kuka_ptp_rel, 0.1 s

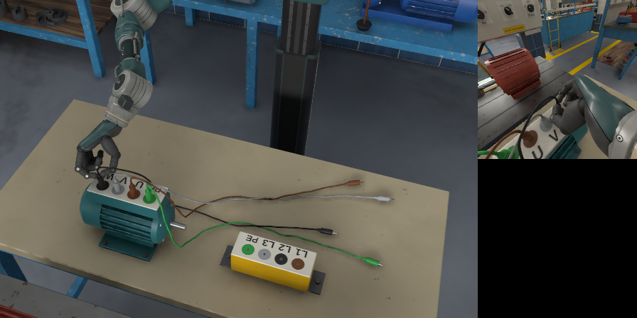R joints 49 47 -52 82 19 -57 114, 722 -312 197, 58 30 -76, 48 -88 2, 0, tips 20 37 105, 19 57 107, 6 43 74, -10 40 66, -21 39 60. Torso joints 844. Base. Camera 1405 207 1163, -64 -18 -75, -27 96 0

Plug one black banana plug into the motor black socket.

PTP_REL {A1 -0.14, A2 -0.14, A3 -0.01, A4 -0.30, A5 -0.16, A6 0.26, A7 0.05}
SET_index({index_x 1.0, index_y -2.1, index_z -1.2})
